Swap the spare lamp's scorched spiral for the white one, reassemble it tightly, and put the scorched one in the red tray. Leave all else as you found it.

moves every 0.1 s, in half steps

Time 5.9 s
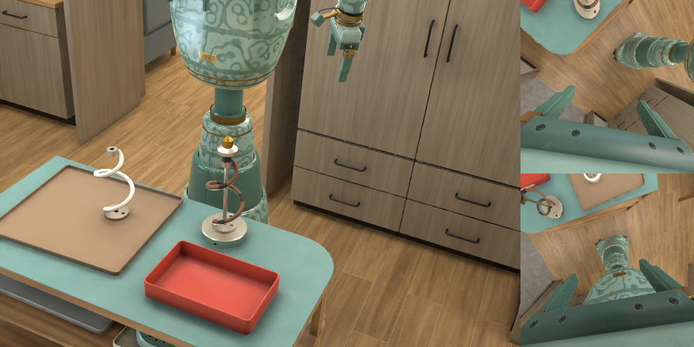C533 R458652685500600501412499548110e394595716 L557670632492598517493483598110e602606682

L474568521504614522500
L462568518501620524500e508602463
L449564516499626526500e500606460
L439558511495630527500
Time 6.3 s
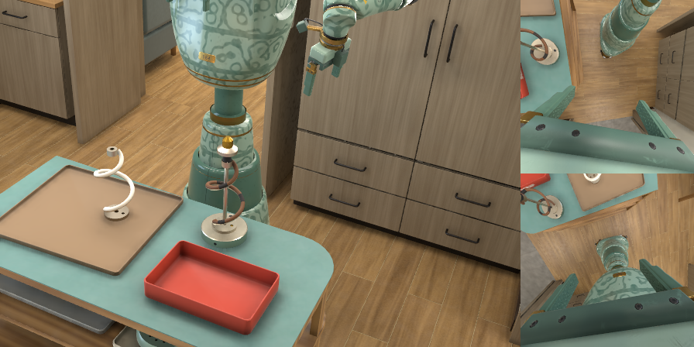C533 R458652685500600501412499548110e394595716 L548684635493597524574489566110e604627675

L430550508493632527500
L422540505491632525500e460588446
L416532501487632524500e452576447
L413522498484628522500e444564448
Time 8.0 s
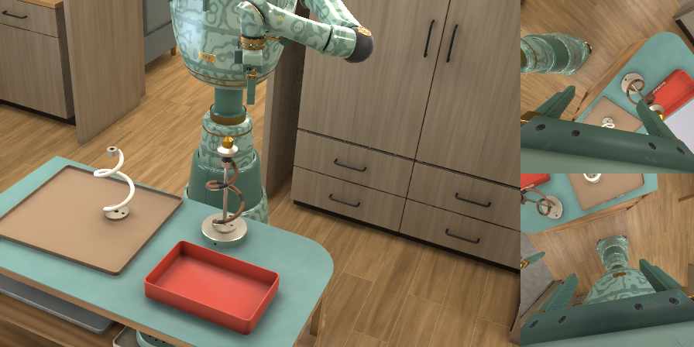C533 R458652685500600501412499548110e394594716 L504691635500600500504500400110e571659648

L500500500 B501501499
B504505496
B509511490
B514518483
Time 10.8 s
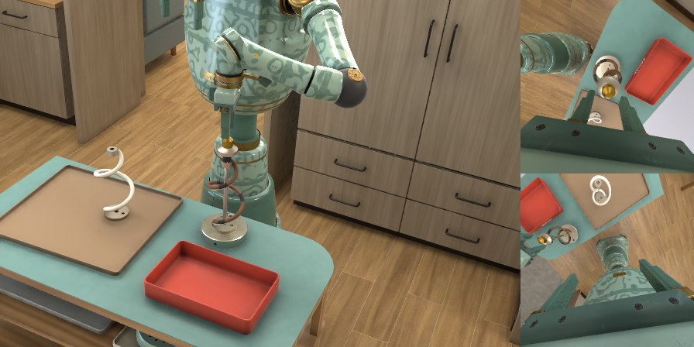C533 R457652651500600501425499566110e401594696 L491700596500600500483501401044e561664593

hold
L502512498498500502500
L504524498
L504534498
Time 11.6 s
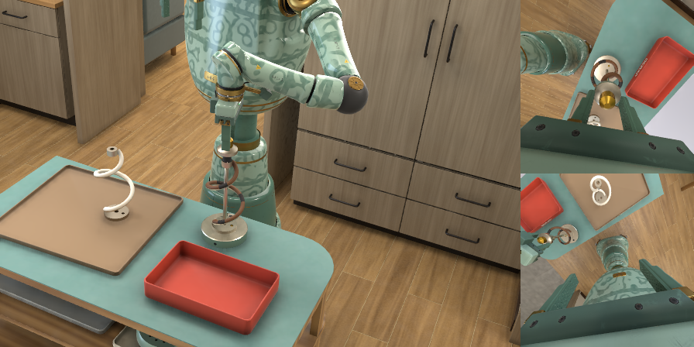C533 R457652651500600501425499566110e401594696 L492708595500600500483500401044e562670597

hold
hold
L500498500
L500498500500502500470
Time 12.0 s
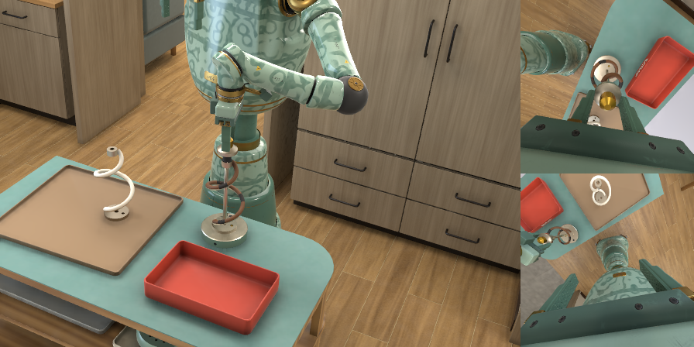C533 R457652651500600501425499566110e401594696 L492708595499600500483500401039e563671597

hold
hold
hold
L500500502500496500500
L500500502500488500500
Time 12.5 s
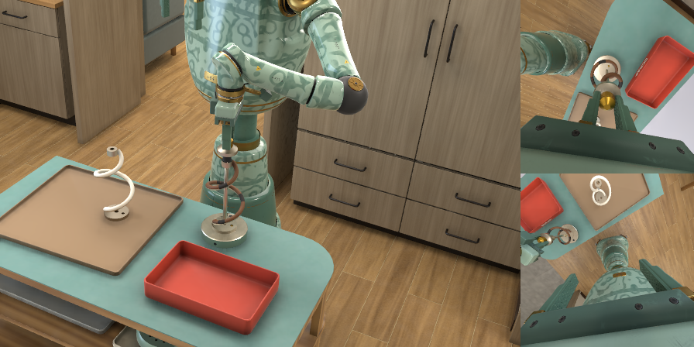C533 R457652651500600501425499566110e401594696 L492708595499600500483500401025e563670597

L500500502500478500500
L500500502500468500500e500500500
L500500502500460502500
L500500502500456502500
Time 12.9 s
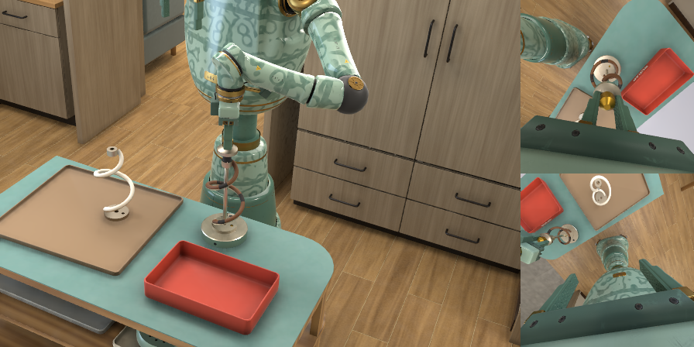C533 R457652651500600501425499566110e401594696 L492708595499600500504500400025e563670597

L500500502500458500500
L500500502500464500500
L500500502500476500500
L500500502500488500500
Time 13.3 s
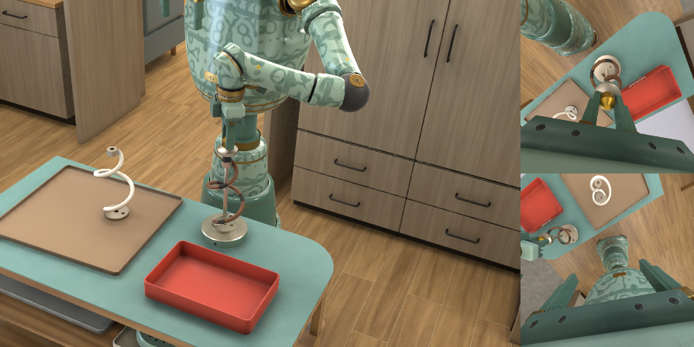C533 R457652651500600501425499566110e401594696 L492708595499600500530500404025e563668596

hold
hold
L500500502500478500500
L500500502502450500500
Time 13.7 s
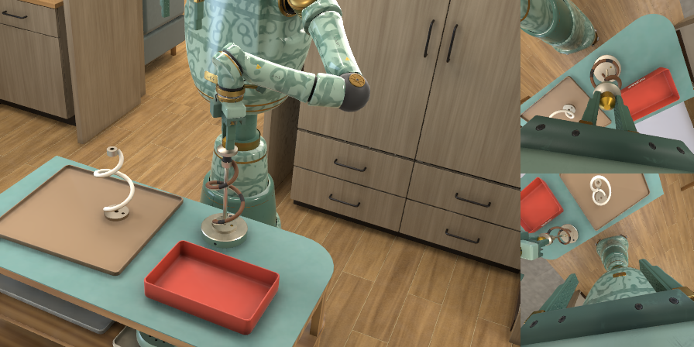C533 R457652651500600501425499566110e401594696 L492708595499600500536500407025e563668596

L500500500502416500500
L500500500500392502500
L500500500500380502500e504486496
L500500500502378502500
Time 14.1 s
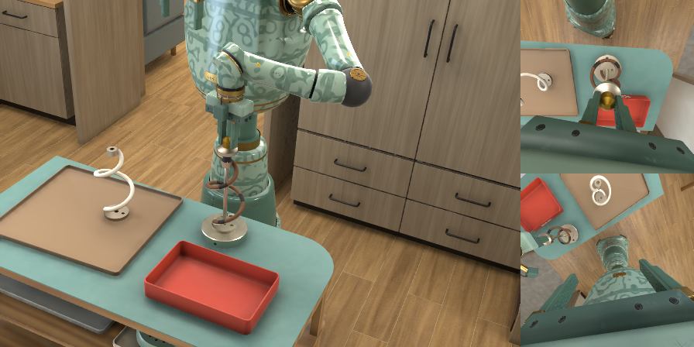C533 R457652651500600501425499566110e401594696 L492708596499600500588500453025e564664594

L500500500502376502500
L500500500502376502500
L502500500500376502500
L502500500500376500500
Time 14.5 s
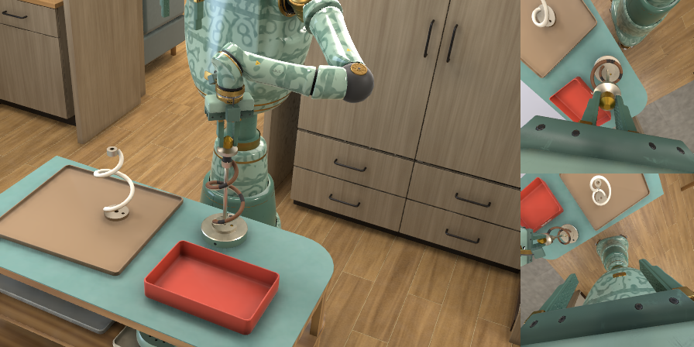C533 R457652651500600501425499566110e401594696 L491708596499600500592501539025e564660593

L502500500500376500500
L502500500500378502500
L502500500502378502500
L502500500502376502500e502490498
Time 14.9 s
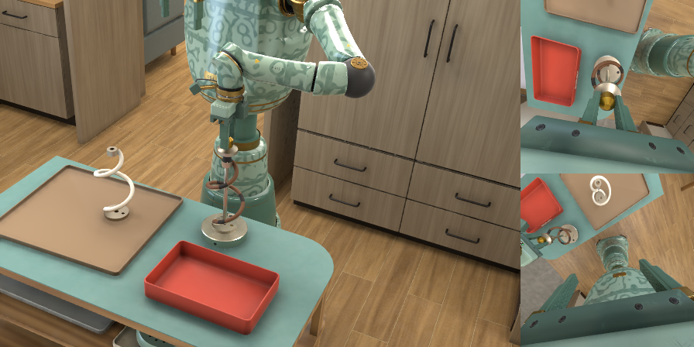C533 R457652651500600501425499566110e401594696 L491708595499600500528500596025e564657592

L502500502502376500500
L502500502502376500500
L502500502502376500500
L502500502502378502500
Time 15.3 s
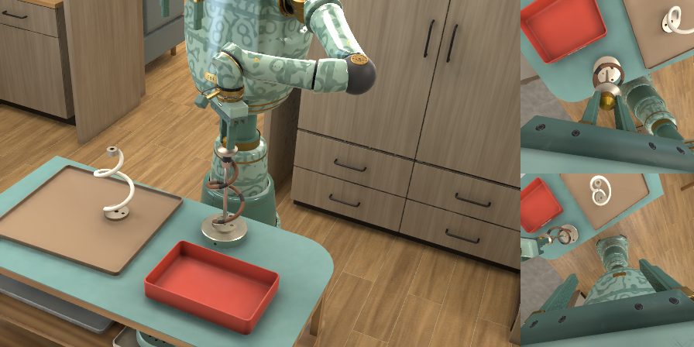C533 R457652651500600501425499566110e401594696 L491708595499600500443500582025e564654591

L502500502502378502500
L502500502502376502500
L502500502502376502500
L502500504502384502500
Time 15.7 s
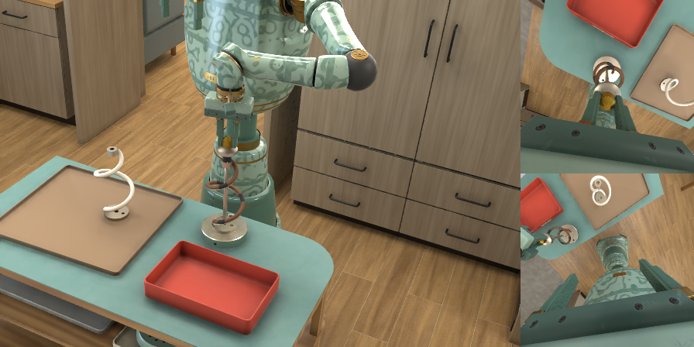C533 R457652651500600501425499566110e401594696 L491708595500600500400500507025e564651590

L502500504502426502500
hold
L500500502500496500500
hold
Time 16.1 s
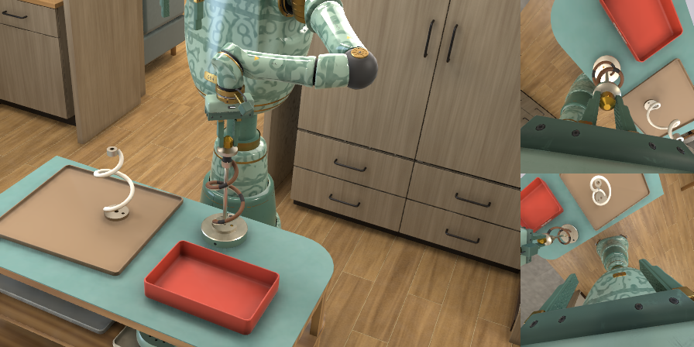C533 R457652651500600501425499566110e401594696 L491708595499600500403499474025e564650590

hold
L500500502500506500512
L502500500500518500500
L502500500500556500500
L500498498498596500500e502516504
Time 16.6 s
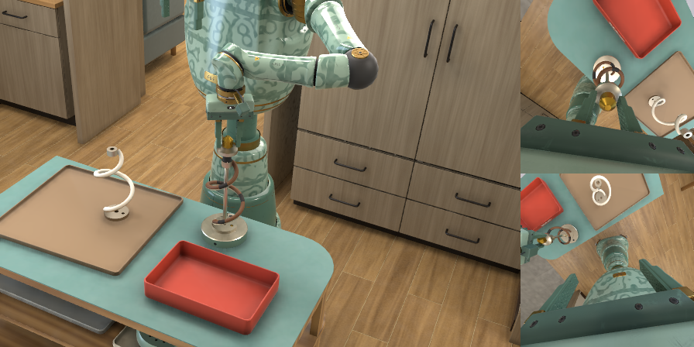C533 R457652651500600501425499566110e401594696 L492708595500600500400500492037e565651590

L498498500498620500500
L500500502500624500500
L500498502500624500500
L500500500498624500500
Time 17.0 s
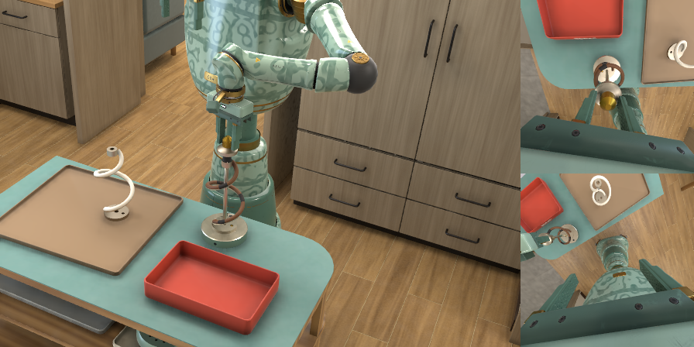C533 R457652651500600501425499566110e401595696 L492708595499600500430499571037e565654591

L500500500498624500500
L500500502498622498500
L500498502498622498500
L500498502500624500500e499518506
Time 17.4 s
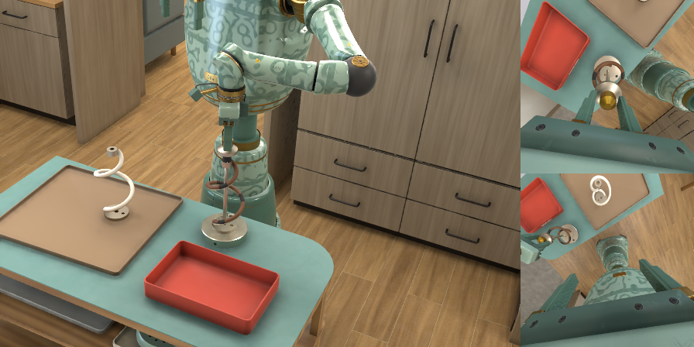C533 R457652651500600501425499566110e401595696 L492708595499600500511500599037e565656591

L500500502500624500500
L500500500498624500500
L500500500498622498500
L500500502498622498500
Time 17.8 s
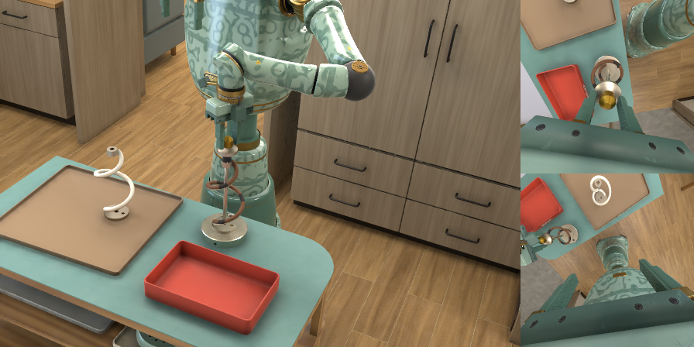C533 R457652651500600501425499566110e401594696 L492708595499600500584500554037e564659593

L500500502498624500500e499520506
L500498502500624500500
L500498502500622500500
L500500500498622500500
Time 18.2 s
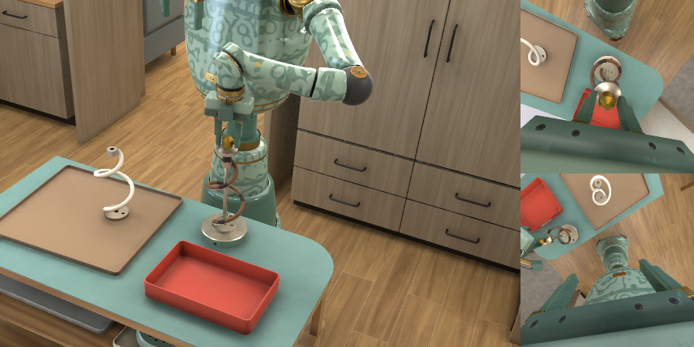C533 R457652651500600501425499566110e401595696 L492708595499600501595501469037e564663594

L500500500498624500500e497524510
L500500502498624500500
L502500502500624498500
L502500502500624498500e493524509
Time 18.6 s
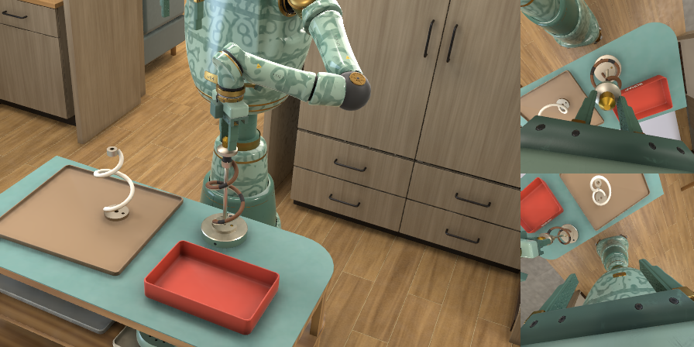C533 R457652651500600501425499566110e401594696 L492708595499600500536500407037e563667595

L500498500500622500500
L500500500498614500500
L500500502498574500500
L500500502500530500500
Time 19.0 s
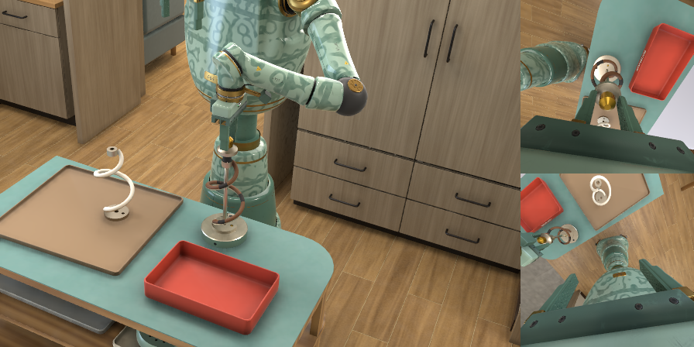C533 R457652651500600501425499566110e401594696 L492708595499600500462499407037e562672597

hold
L500498500
L500498500500498500477
L500498500500494500500
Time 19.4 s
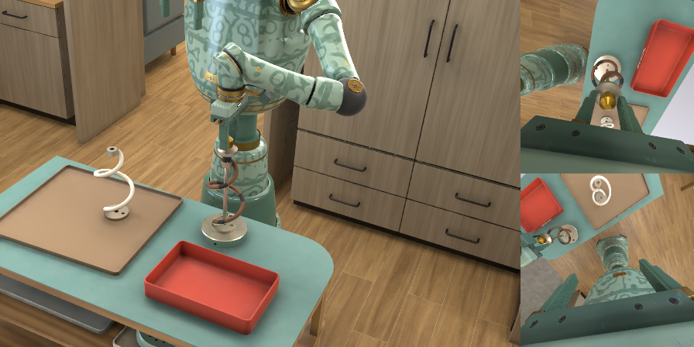C533 R457652651500600501425499566110e401594696 L492708595499600500460500408032e562672597

L500500500500482500500
L500500502500444500500e502494498
L500500502500402500500
L500500502500380500500
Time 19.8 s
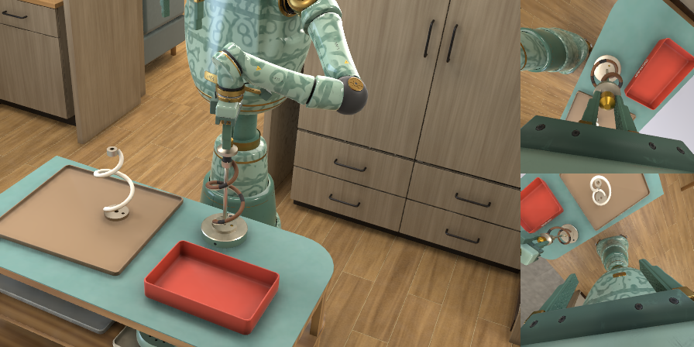C533 R457652651500600501425499566110e401594696 L492708595499600500497500400025e563670597

L500500500500376500500
L500500500500378500500e505480491
L500500500500378502500
L500500500500376502500
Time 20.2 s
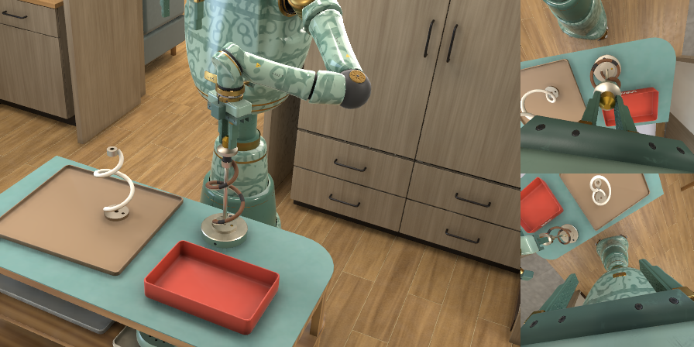C533 R457652651500600501425499566110e401594696 L491708595499600500576500434025e564665594

L500500500502376502500
L500500500502376502500
L500500500502376502500
L502500498502376502500
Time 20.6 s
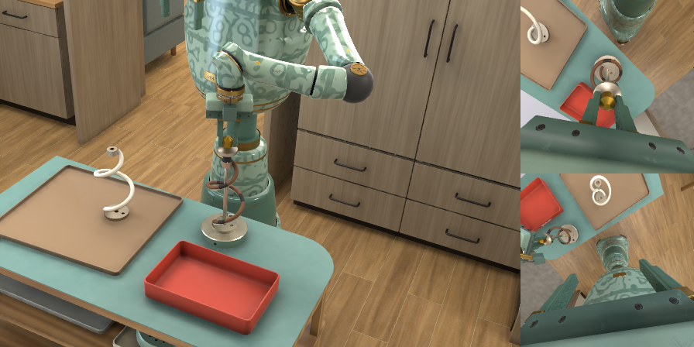C533 R457652651500600501425499566110e401594696 L491708595499600500598501518025e564660593

L502500498502378502500e502490498
L502500498500378500500
L502500498500376500500
L502500498500376500500
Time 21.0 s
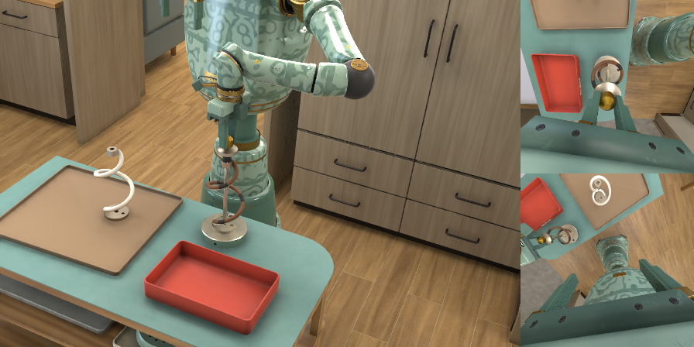C533 R457652651500600501425499566110e401594696 L491708595499600500548500588025e564658592

L502500498500376500500
L502500498500376502500
L502500498502376502500
L502500498502378502500
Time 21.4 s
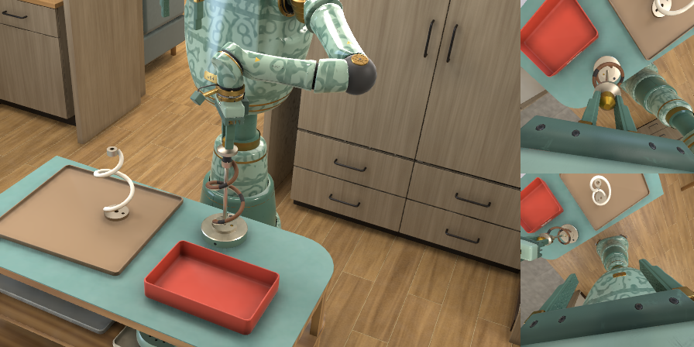C533 R457652651500600501425499566110e401594696 L491708595499600500462500593025e564654591

L502500498502378500500
L502500500502376500500
L502500500502376500500
L502500498500376502500
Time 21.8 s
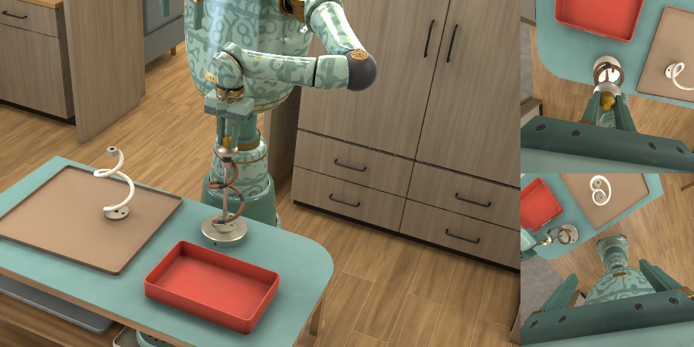C533 R457652651500600501425499566110e401594696 L491708595500600500404500529025e564652590

L502500498500384502500
L502500498500426502500
L502500498500472502500
hold
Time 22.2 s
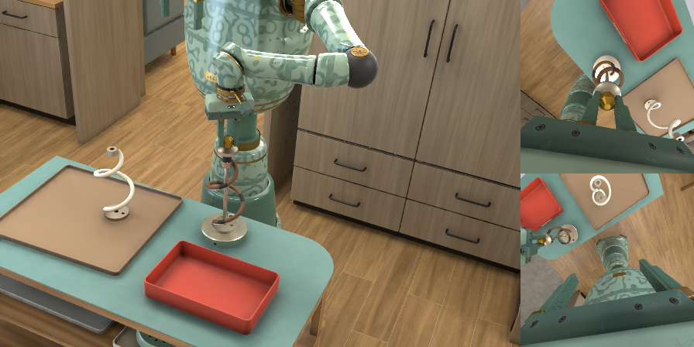C533 R457652651500600501425499566110e401594696 L492708595499600500403499475025e564650590

L500500498500500500500
hold
hold
L502500500500506500512
L502500500500518500500
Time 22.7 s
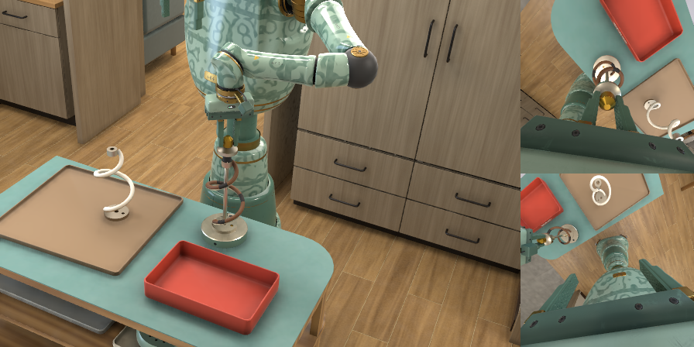C533 R457652651500600501425499566110e401594696 L492708595500600500403500475037e564650590

L500500500500558500500e502514504
L498498500498598500500
L498498502498620500500
L500500502498624500500
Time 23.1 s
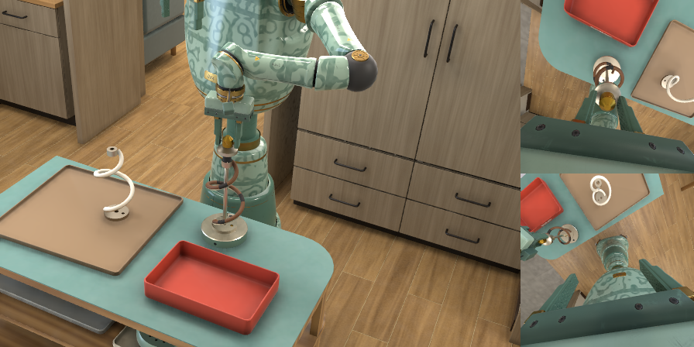C533 R457652651500600501425499566110e401594696 L491708595499600500406499534037e564652591

L500500502500624500500
L502500500500622498500
L500498500498622498500
L500498502498624500500
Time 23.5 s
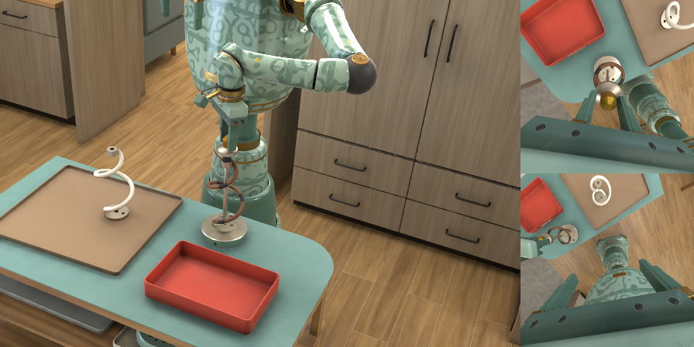C533 R457652651500600501425499566110e401594696 L492708595499600500467500594037e564655591

L500500502500624500500
L500500502500624500500e496518504
L500500502500624498500
L500498500498624500500
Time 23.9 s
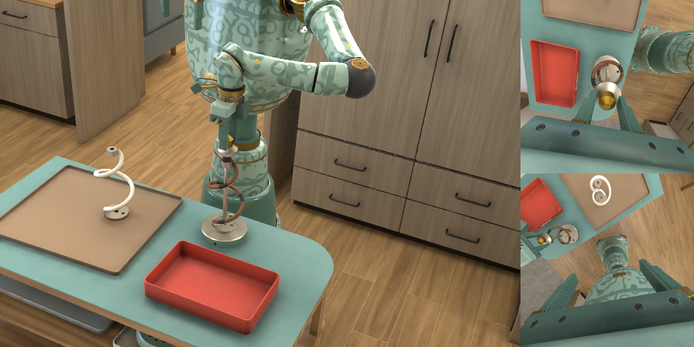C533 R457652651500600501425499566110e401595696 L492708595499600501553500585037e564658592

L500498500498622500500
L500500502498622500500e499520506
L500500502498624500500
L500500502500624500500
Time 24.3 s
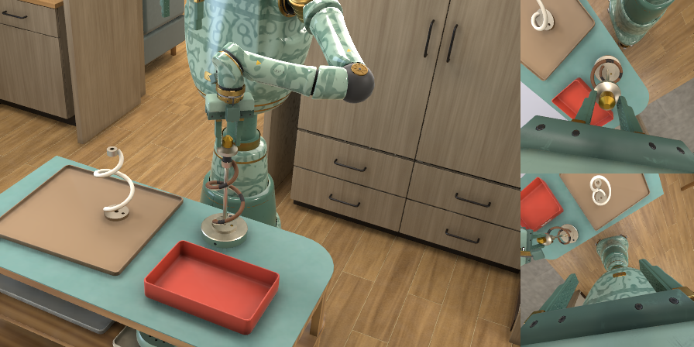C533 R457652651500600501425499566110e401595696 L492708595499600500599501513037e564661593

L500498500498622498500
L500500500498622498500e495524509
L500500502498624500500
L500500502500624500500
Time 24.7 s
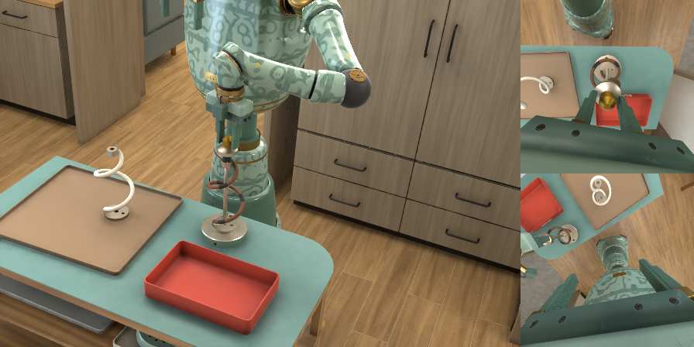C533 R457652651500600501425499566110e401594696 L491708595499600500573501431037e564665595

L500498500500624500500
L500500500500622500500e493524509
L500500502498622500500
L500500502498616500500
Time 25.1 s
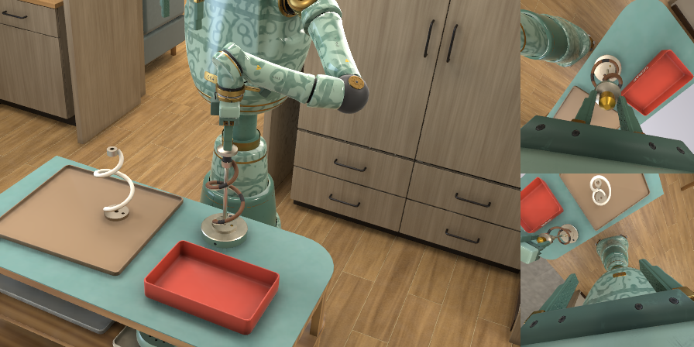C533 R457652651500600501425499566110e401595696 L491708595499600500493500400037e563670596

L500498502498574498500
L500500500500528498500e496510504
L500500500500504500500
hold
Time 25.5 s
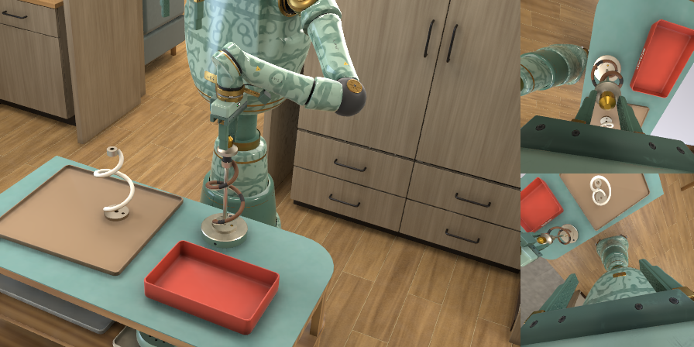C533 R457652651500600501425499566110e401594696 L491708595499600500460500408037e562672598

hold
L500498500500496500477
L500498500500484500500
L502498500500444500500
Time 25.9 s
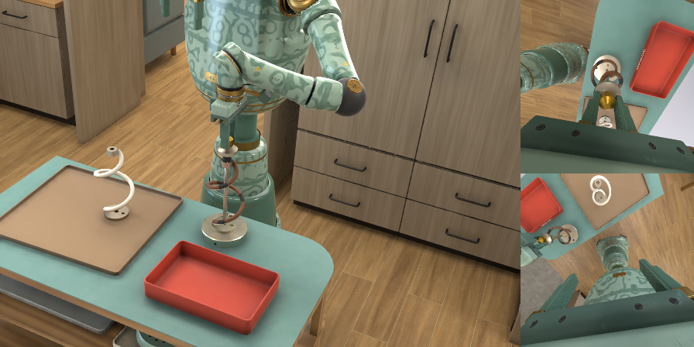C533 R457652651500600501425499566110e401594696 L491708595499600500465500406025e562672597

L502500500500402500500
L502500500500380500500
L502500500502376500500e505480491
L502500500502376502500
